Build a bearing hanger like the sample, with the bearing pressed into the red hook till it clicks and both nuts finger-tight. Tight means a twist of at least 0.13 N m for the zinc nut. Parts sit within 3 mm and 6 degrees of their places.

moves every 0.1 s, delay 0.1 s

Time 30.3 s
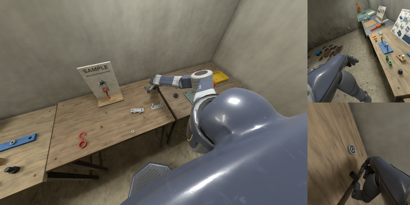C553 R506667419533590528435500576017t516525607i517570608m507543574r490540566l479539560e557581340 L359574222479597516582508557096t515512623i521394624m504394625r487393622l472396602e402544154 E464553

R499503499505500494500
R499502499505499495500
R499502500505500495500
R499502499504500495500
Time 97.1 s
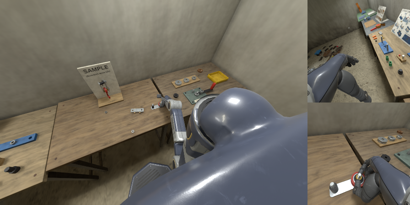C553 R515666372456588517536500593005t518533606i518560608m506545565r490542557l478541552e534633261 L358574223479597516582508557096t515512623i521394624m504394625r487393622l472396602e402544155 E464553

hold
Rt500501500i500497499
Rt500499500i500499500
Rt500498500i500502500
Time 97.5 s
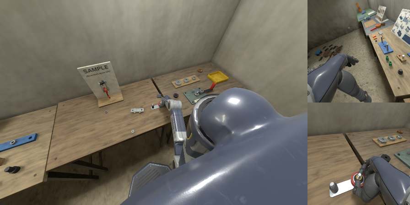C553 R515666372456588517536500593005t518532607i518560609m506545565r490542557l478541552e535633262 L358574223479597516582508557096t515512623i521394624m504394625r487393622l472396602e402544155 E464553

Rt500497501i500503500
Rt500496501i500504499
Rt499493500i499508500m500499502r500500502l500500502
Rt498489499i498513499m500499505r500498503
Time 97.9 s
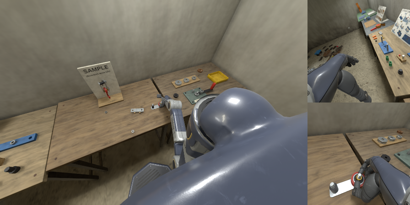C553 R515666372456588517536500593011t518528607i518564608m506544565r490542558l478541552e535633262 L358574223479597516582508557096t515512623i521394624m504394625r487393622l472396602e402544155 E464553

Rt497487500m500500506r500499506l500499505
Rt499493499m500500506l500499503
Rm500500504r500500504l500500503
R501492500t501502500m500500503l500500502
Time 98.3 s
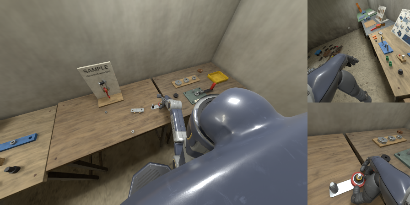C553 R515666372456588517536500593028t516516607i516575607m506544572r490540563l478540557e535633262 L358574223479597516582508557096t515512623i521394624m504394625r487393622l472396602e402544155 E464553

R501479499r500500502
R493473497499497497500
R478477493497492492500l501499501
R465486490496489488500l501499501
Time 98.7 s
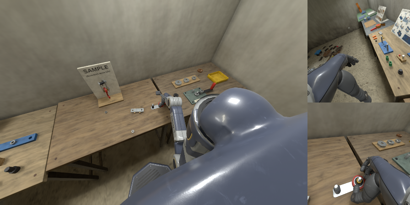C553 R513658371458590514533500595027t516518607i516576607m506544574r490540566l478540558e535634263 L358574223479597516582508557096t515512623i521394624m504394625r487393622l472396602e402544155 E464553

R460496488497489487500
R458504487497489487500
R458507486498488486500
R459509486499488486500
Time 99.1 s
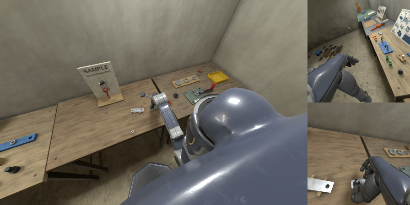C553 R498657366473596505518500598026t516518607i516576607m506544574r490540566l479539559e538634271 L358574223479597516582508557096t515512623i521394624m504394625r487393622l472396602e402544155 E464553

R459511486499489487500e502498529
R463512487499490488500
R472513490499491489500
R481511493500493493500
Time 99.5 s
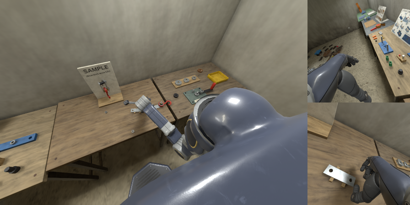C553 R480662360494600500501500600026t516518607i516576607m506544574r490540566l479539559e539633282 L358574223479597516582508557096t515512623i521394624m504394625r487393622l472396602e403544155 E464553

R492505497
hold
R502499500
hold
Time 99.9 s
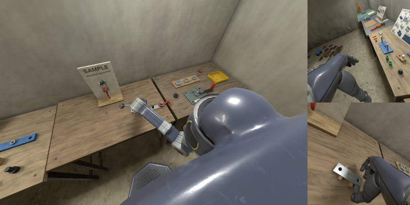C553 R475665359500600500495500600026t516518607i516576607m506544574r490540566l479539559e538633286 L359574222479597516582508557096t515512623i521394624m504394625r487393622l472396602e403544155 E464553

hold
R495503500
R489507500
R488510500
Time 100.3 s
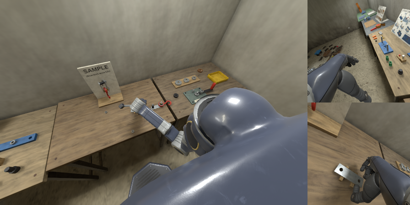C553 R474665359500600500495500600026t516518607i516576607m506544574r490540566l479539559e538633287 L358574223479597516582508557096t515512623i521394624m504394625r487393622l472396602e403544155 E464553

R491511500
R495510500
R498510500
hold
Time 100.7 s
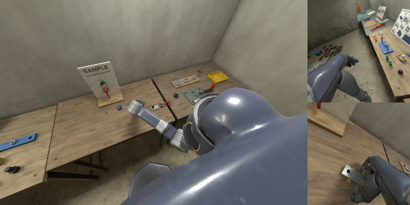C553 R470671359500600500495500600026t516518607i516576607m506544574r490540566l479539559e537632289 L359574223479597516582508557096t515512623i521394624m504394625r487393622l472396602e403544155 E464553

hold
R502500499
hold
Rt500504499i500496500
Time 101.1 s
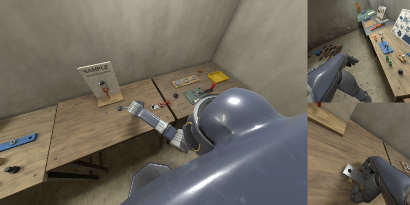C553 R470672359500600500495500600026t516518607i516576607m506544574r490540566l479539559e537632289 L359574223479597516582508557096t515512623i521394624m504394625r487393622l472396602e403544155 E464553

Rt501505499i501495500
Ri501495500
Rt500502500i500495500
Ri500495500
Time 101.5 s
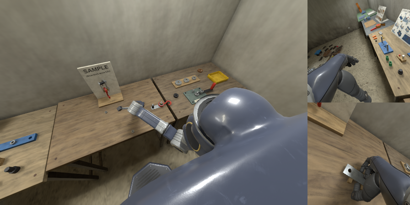C553 R470672359500600500495500600020t517523606i517571607m506544574r490540566l479539559e537632289 L359574223479597516582508557096t515512623i521394624m504394625r487393622l472396602e403544155 E464553

Rt500501500i500495500
Rt501503500i500501500
Rt500500501i500499500
Rt500505499i501494498m500500499r500500499l500500499
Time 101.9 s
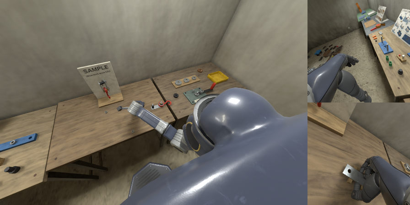C553 R470672359500600500495500600016t517524606i517568608m506544574r490540566l479539559e537632289 L359574223479597516582508557096t515512623i521394624m504394625r487393622l472396602e403544155 E464553

Rt501511496i502488495m500500497r500500497l500500498
Rt501515494i503485493l501500497
Rm500500497r500500497
R501499500t502516494i503485493m500500497r500500497l501501497
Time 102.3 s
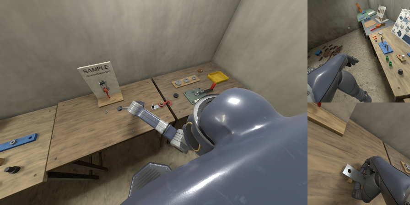C553 R470672359500600500495500600013t517526606i518565607m507544571r491540563l479539557e537632289 L359574223479597516582508557096t515512623i521394624m504394625r487393622l472396602e403544155 E464553

Rm500500497
Rm500500497r499500497l500500498
Rm500500497r499500497l500500498
R501498500500499500500
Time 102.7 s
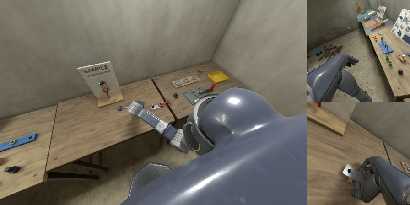C553 R470672359500600500495500600013t517527606i519565608m507544567r490540560l479540554e537632289 L359574223479597516582508557096t515512623i521394624m504394625r487393622l472396602e403544155 E464553

R503487501500498500500m500500497r500501498l500501498
R508476502500497500500
R521472505500496500500
R533473508499494500500m500501498r500501499l500501499
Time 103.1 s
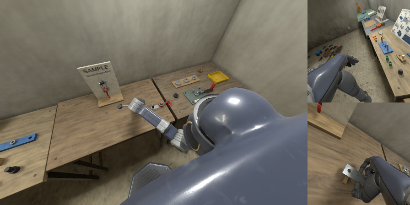C553 R471666359500600500492500600013t518527606i519566608m507544564r490541558l479540552e537632289 L359574222479597516582508557096t515512623i521394624m504394625r487393622l472396602e403544154 E464553

R541479511499493500500
R545486512500493500500
R546490513500493500500r500501499
R546493513500493500500
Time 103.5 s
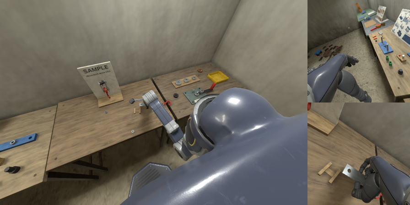C553 R490657365500600500481500598013t518527606i519566608m507545563r490542557l478541551e540633282 L358574223479597516582508557096t515512623i521394624m504394625r487393622l472396602e403544155 E464553

R546496513500493500500
R545500512500493500500
R537507509500494500500
R526512506500495500500
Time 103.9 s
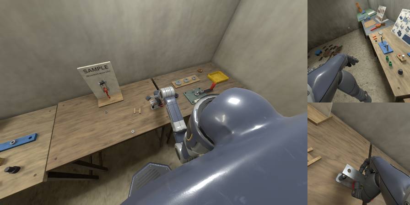C553 R509656370500600500471500596013t518527606i519566608m507545563r490542556l478541551e540634278 L358574223479597516582508557096t515512623i521394624m504394625r487393622l472396602e402544155 E464553

R513509503
hold
hold
R501499499
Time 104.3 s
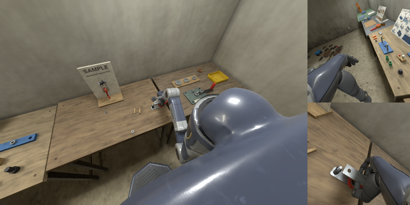C553 R514659371500600499468500595013t518527606i519566608m507545563r490542556l478541551e540634277 L358574223479597516582508557096t515512623i521394624m504394625r487393622l472396602e402544155 E464553

R500499499501500500500
R496500498
R490502496501501501500
R489502495501502501500
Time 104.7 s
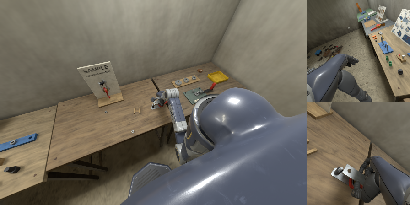C553 R512659371500600501468499595013t518527606i519566608m507545563r490542556l478541551e540634276 L358574223479597516582508557096t515512623i521394624m504394625r487393622l472396602e402544155 E464553

R492501496501501501500
R495500498
R497500498
R499501499
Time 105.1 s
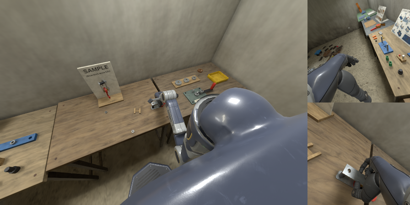C553 R509660370499600502470498595013t518527606i519566608m507545563r490542556l478541551e539634274 L358574223479597516582508557096t515512623i521394624m504394625r487393622l472396602e403544155 E464553

R500502499
R501504499
R501505500
R501503500
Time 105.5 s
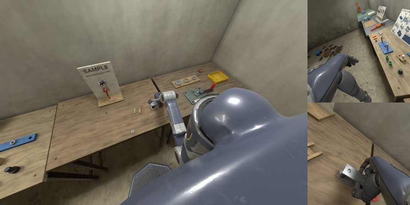C553 R508662369499600502470498595013t518527606i519566608m507545563r490542556l478541551e539634273 L358574223479597516582508557096t515512623i521394624m504394625r487393622l472396602e402544155 E464553

hold
hold
hold
R501502500
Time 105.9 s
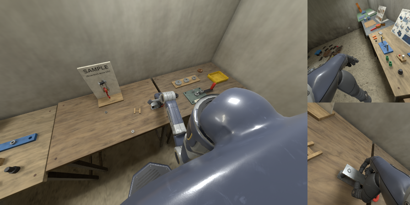C553 R508662370499600502470498595013t518527606i519566608m507545563r490542556l478541551e539634273 L358574223479597516582508557096t515512623i521394624m504394625r487393622l472396602e402544155 E464553

R501505500t503514494r499501500
R501506499
R501505499
R501503499
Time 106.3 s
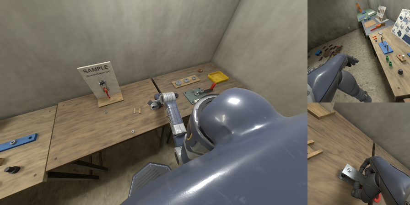C553 R508665370499600502470498595013t519527606i519566608m507545563r490543556l478541551e539634272 L358574223479597516582508557096t515512623i521394624m504394625r487393622l472396602e402544155 E464553

hold
hold
Rt500507498i500492497
Rt500499500i500499500
Rt500498500i500501500
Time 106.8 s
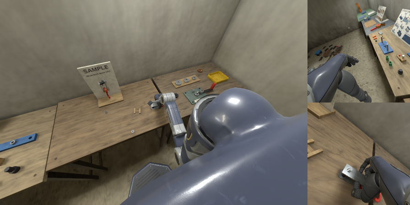C553 R509665369499600502469498595013t519527606i518566608m507545563r489543556l478541551e539634272 L358574223479597516582508557096t515512623i521394624m504394625r487393622l472396602e402544155 E464553

Rt500497500i501502499
Rt500496500i500503499
Rt499493500i499508499m500499503r500499502l500499501
R501500500t498495500i498507500m500499507r500500504l501497503
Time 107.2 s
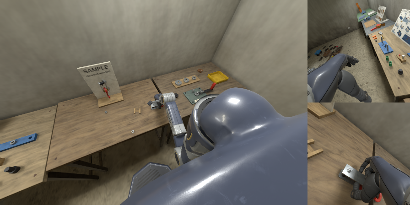C553 R508665369499600501469498595019t519523607i519569608m507545563r489543556l478541551e539634272 L358574223479597516582508557096t515512623i521394624m504394625r487393622l472396602e402544155 E464553

Rm500498507r500499504l501498505
Ri499501500m500500506
Rm500500505r501497504l500500502
R501492500r500498505l500500502
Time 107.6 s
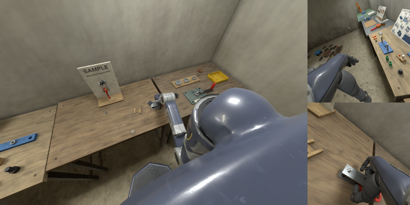C553 R508665370499600501470498595026t517518607i517576608m507543570r490542560l479539555e539634272 L358574223479597516582508557096t515512623i521394624m504394625r487393622l472396602e402544155 E464553

R501480499r500499503
R495475492500496500500r500500502l500500502
R484480480500488500500m500500501
R476490471500484500500l501500502
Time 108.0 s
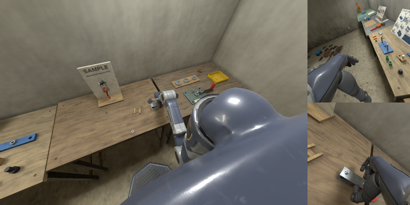C553 R507658368499600502467498594026t517518607i516576607m507543574r490540565l478539558e539634274 L358574223479597516582508557096t515512623i521394624m504394625r487393622l472396602e402544155 E464553

R474498468500483500500
R473503467499482500500
R473505467499482500500
R473506467500483500500
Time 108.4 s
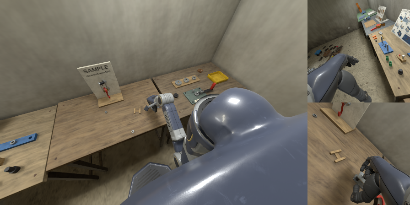C553 R496656355499600501444498583026t517518607i516576607m507543574r490540566l479539559e537634267 L358574223479597516582508557096t515512623i521394624m504394625r487393622l472396602e402544155 E464553

R473507467500483500500
R473507468499483499500e497498486
R474508468499483499500e498498489
R474509468500483500500
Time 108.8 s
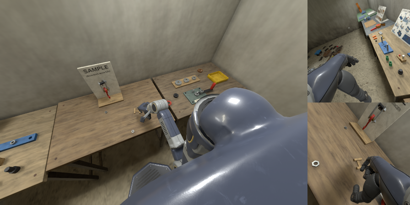C553 R485659342499600501426499567026t517518607i516576607m507543574r490540566l479539559e536633259 L358574223479597516582508557096t515512623i521394624m504394625r487393622l472396602e402544155 E464553

R473510467500482500500
R477510471500484500500
R482512477499487500500
R488510485499491500500
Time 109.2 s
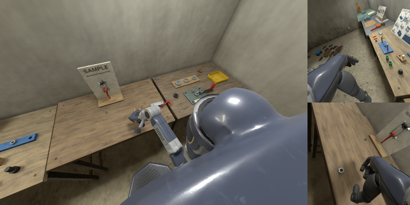C553 R471664327500600501410500543026t517518607i516576607m507543574r490540566l479539559e537632256 L358574223479597516582508557096t515512623i521394624m504394625r487393622l472396602e402544155 E464553

R496504494
R500500498500499501500
hold
R502499500
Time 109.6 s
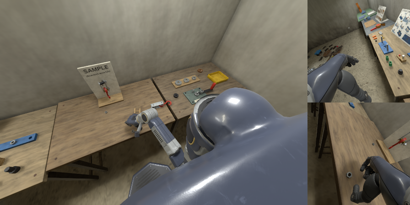C553 R468667322500600500406500535026t517518607i516576607m507543574r490540566l479539559e538632256 L358574223479597516582508557096t515512623i521394624m504394625r487393622l472396602e402544155 E464553

hold
R500502497500501500500t500505500i500495500
R496506492
R495509490500501500500i500495500
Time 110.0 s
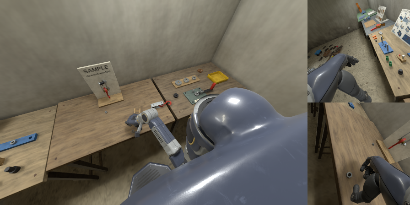C553 R468667322500600500407500536024t517519607i516574607m507543574r490540566l479539559e538632255 L358574223479597516582508557096t515512623i521394624m504394625r487393622l472396602e402544155 E464553

R496510490500502500500i500497500
R497510493
R499511497t500501500i500499500
R501508499t500502499i500497499m500500499
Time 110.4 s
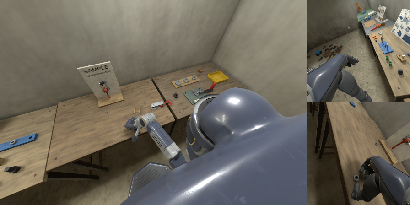C553 R465671318500600500407500538018t517524607i517569608m507543574r490540566l479539559e538631252 L358574223479597516582508557096t515512623i521394624m504394625r487393622l472396602e402544155 E464553

Rt500501500i500499500m499500500
Rt500502499i500497499m500500499
R501500500t501500500i500501500m500500501
hold
Rt500504501i500496501
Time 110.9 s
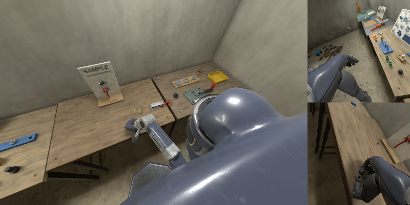C553 R465674318500600500407500538015t517526606i517567607m506543574r490540566l479539559e538631251 L358574223479597516582508557096t515512623i521394624m504394625r487393622l472396602e402544155 E464553

Ri500496501
Rt500504500i500496501
Rt501503499i501495500
Ri501495500
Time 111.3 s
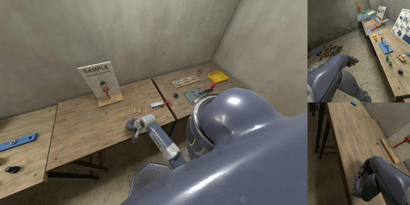C553 R465673318500600500407500538009t517529607i518564608m506543575r490540566l479539559e538631251 L358574223479597516582508557096t515512623i521394624m504394625r487393622l472396602e402544155 E464553

Rt500502500i501495500
Rt500499500i500499500m500500499
Rt500501499i500498499m500500498r500501499l500500499
Rt500502498i500497498m500500497r500500497l500500497
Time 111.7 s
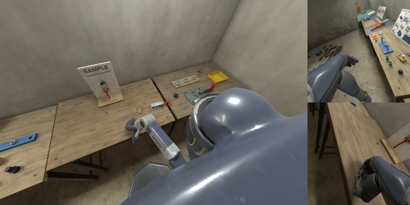C553 R465673318500600500407500538006t518530606i518560608m506543574r490540566l479539559e538631251 L358574223479597516582508557096t515512623i521394624m504394625r487393622l472396602e402544155 E464553

Rt500504498i500496498m500500497
Rm500500497r500500497l501500497
Rt500503499m500500497r500500497
Rm500500497r500500497l501501498
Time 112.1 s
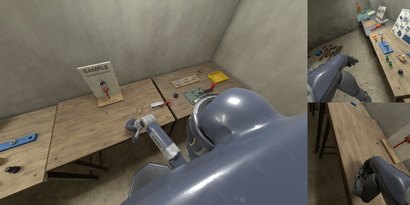C553 R465673318500600500407500538005t518532606i518560608m506543570r490540562l479539556e538631251 L358574223479597516582508557096t515512623i521394624m504394625r487393622l472396602e402544155 E464553

Rm500500497r500500497l500501498
R503494502
R505483505i501495498m500500497r500501498l500501498
R511477514
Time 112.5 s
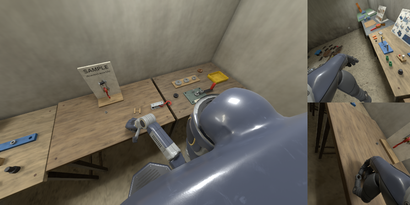C553 R466673318500600500407500538004t518532606i518560608m506543567r490540559l479540554e538631251 L358574223479597516582508557096t515512623i521394624m504394625r487393622l472396602e402544155 E464553

R519478527500499500500
R524483537m500501499r499502499
R526488540500499500500
R527492540500499500500
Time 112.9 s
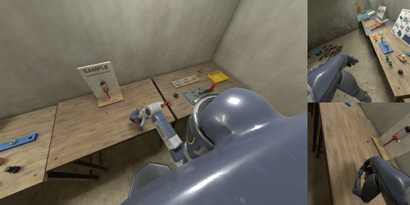C553 R474663331500600500407500537005t518532606i518560608m506544565r490542558l479541552e538633260 L358574223479597516582508557096t515512623i521394624m504394625r487393622l472396602e402544155 E464553

R528494540500499500500
R528495540500499500500
R527495540500499500500
R527495540500499500500e512496538
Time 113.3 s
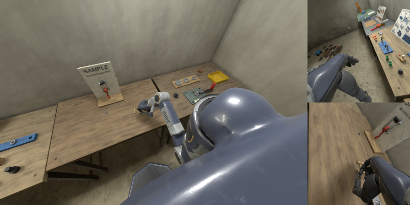C553 R486660349500600500406500535005t518532606i518560608m506544564r490542557l479541552e539634275 L358574223479597516582508557096t515512623i521394624m504394625r487393622l472396602e402544155 E464553

R528495541500499500500
R526496537500499500500
R521496531
R515497521
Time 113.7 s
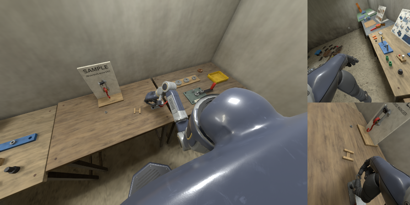C553 R497659366500600500406501534005t518532606i518560608m506544564r490542557l479541552e544631290 L358574223479597516582508557096t515512623i521394624m504394625r487393622l472396602e402544154 E464553

R507498509
hold
hold
hold
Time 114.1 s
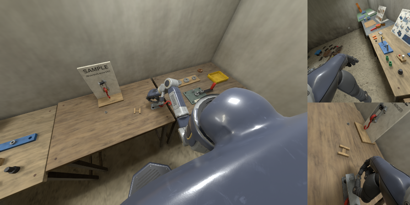C553 R499658370500600500406500534005t518532606i518560608m506544564r490542557l479541552e546630295 L358574222479597516582508557096t515512623i521394624m504394625r487393622l472396602e402544154 E464553

R501501499 L501498500
Re500495498 L501494500e499495500
Re500490497 L501489499e500490500
Re499487497 L501486499e500487500
